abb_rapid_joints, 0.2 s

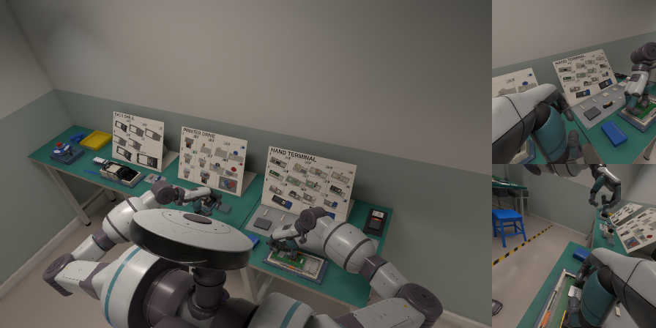R joints 79 34 -74 103 89 -63 -26, 561 53 33, -23 0 -97, 2 100 0, 18, tips 24 31 133, 25 85 135, 9 54 93. L joints 6 64 17 124 81 -54 13, 556 365 176, 3 -40 -92, -96 25 -14, 10, tips 24 -37 133, 26 -80 135, 9 -54 93. Torso joints 474. Base. Camera -170 -356 1259, 63 44 -64, 47 -87 -13
T_ROB_R: MoveAbsJ [78.8,33.7,-73.9,102.6,88.9,-63.4,-26.2], vmax, fine, tool0;
T_ROB_R: g_MoveTo 18.1;
T_ROB_R: Set_thumb [24.0,31.4,133.2];
T_ROB_R: Set_index [25.3,85.3,134.9];
T_ROB_R: Set_middle [8.8,54.5,92.7];
T_ROB_L: MoveAbsJ [6.1,63.6,17.5,124.3,80.9,-54.4,12.7], vmax, fine, tool0;
T_ROB_L: g_MoveTo 9.9;
T_ROB_L: Set_thumb [24.0,-36.7,133.3];
T_ROB_L: Set_index [26.3,-79.6,134.9];
T_ROB_L: Set_middle [8.6,-54.3,92.8];
Set_torso [474.4];
Set_base [0.0,0.0,0.0];

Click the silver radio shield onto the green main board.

T_ROB_R: MoveAbsJ [78.8,36.2,-72.2,102.3,91.0,-64.1,-28.2], vmax, fine, tool0;
T_ROB_R: g_MoveTo 18.6;
T_ROB_R: Set_thumb [24.1,30.8,133.2];
T_ROB_R: Set_index [24.7,85.6,134.7];
T_ROB_R: Set_middle [8.8,54.5,92.6];
T_ROB_L: MoveAbsJ [6.2,63.6,17.4,124.4,80.8,-54.4,12.8], vmax, fine, tool0;
T_ROB_L: g_MoveTo 9.3;
T_ROB_L: Set_thumb [24.4,-36.6,132.8];
T_ROB_L: Set_index [26.2,-79.7,135.0];
T_ROB_L: Set_middle [8.6,-54.4,92.9];
Set_base [-0.1,0.1,0.0];
